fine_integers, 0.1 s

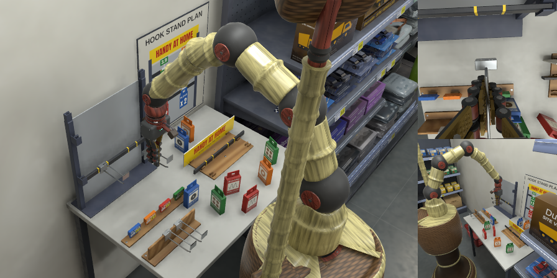R 620 172 186, 1 1 -100, 32 -95 0, 3. Camera -554 788 1447, 61 -44 -66, -54 -84 6
61979,17166,18647,-30939,-5013,-253,312

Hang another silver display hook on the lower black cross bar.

66275,17953,19821,-30939,-5019,-388,0
